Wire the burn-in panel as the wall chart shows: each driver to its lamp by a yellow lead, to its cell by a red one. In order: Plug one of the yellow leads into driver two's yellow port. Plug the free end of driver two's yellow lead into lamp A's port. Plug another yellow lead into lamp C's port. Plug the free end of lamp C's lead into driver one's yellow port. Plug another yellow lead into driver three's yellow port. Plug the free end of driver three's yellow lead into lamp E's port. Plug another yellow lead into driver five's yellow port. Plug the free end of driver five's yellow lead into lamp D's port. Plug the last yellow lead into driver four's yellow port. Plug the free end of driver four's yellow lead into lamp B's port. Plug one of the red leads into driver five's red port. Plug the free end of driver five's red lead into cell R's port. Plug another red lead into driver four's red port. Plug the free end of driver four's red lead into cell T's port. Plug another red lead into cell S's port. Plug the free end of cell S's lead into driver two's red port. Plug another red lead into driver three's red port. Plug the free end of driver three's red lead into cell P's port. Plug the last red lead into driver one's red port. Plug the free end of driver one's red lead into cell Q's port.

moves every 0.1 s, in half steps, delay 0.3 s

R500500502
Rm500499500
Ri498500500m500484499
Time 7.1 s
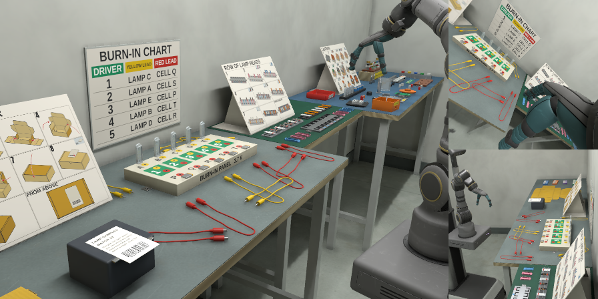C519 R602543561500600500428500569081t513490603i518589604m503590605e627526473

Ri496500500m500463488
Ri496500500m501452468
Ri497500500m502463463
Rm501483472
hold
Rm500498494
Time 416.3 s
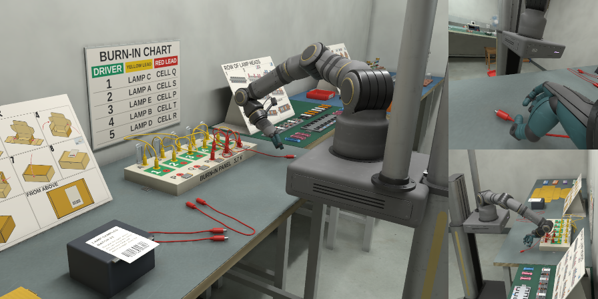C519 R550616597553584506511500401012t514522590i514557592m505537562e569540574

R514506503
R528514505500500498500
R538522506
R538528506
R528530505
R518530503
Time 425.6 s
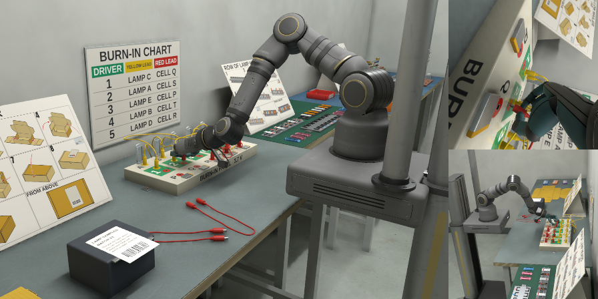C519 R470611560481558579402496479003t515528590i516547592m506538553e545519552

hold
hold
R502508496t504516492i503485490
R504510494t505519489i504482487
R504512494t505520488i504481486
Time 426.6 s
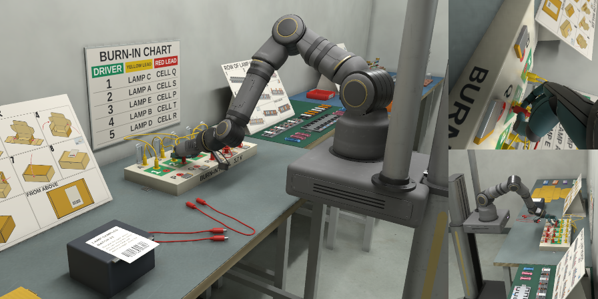C519 R470612558481558579402495479002t513528590i515548592m506538553e544520552

hold
hold
hold
R502502498
R502500498
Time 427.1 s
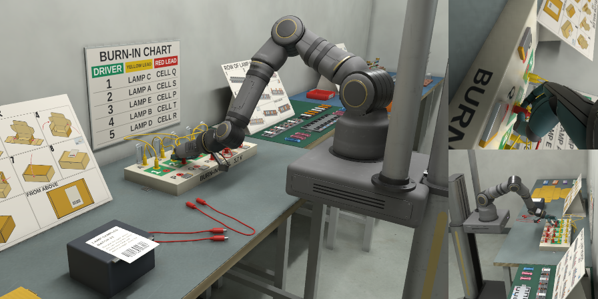C519 R470613558481558579402496479002t513529590i515548592m506538553e544521552

R502498498
R502496500
hold
hold
hold
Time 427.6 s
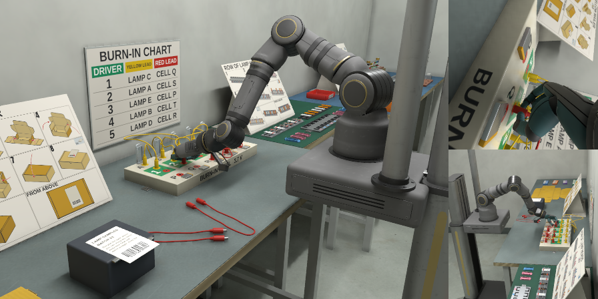C519 R471613558481558579402496479002t514528591i515548593m506538553e544521552

R502496498
hold
hold
hold
R502498500
hold
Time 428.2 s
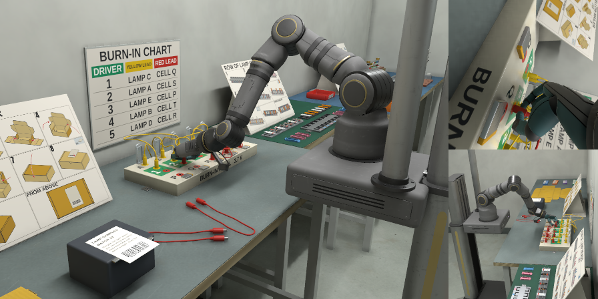C519 R471613558481558579402496479002t515528591i515548593m506538553e544520552

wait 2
Rt503513493i503487491
Rt500502499i500497499
Rt500499500i500501500
Rt500498500i500502500
R500500502t500498500i500502500
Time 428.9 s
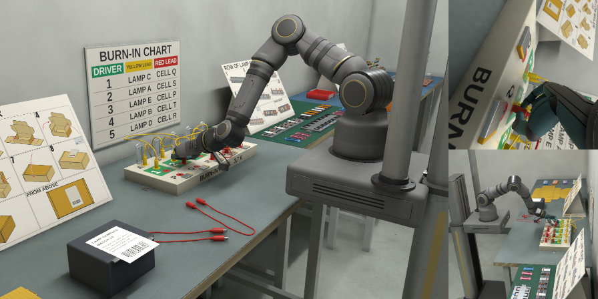C519 R471613558481558579402496479002t515528591i515548593m506538553e544520552

Rt500497500i500502500
Rt499493501i499508499m500499503
Ri499507499m500500505
Rt499498500i499505499m500500506
Rt500501499i500501499m500500505
R502498498m500500504
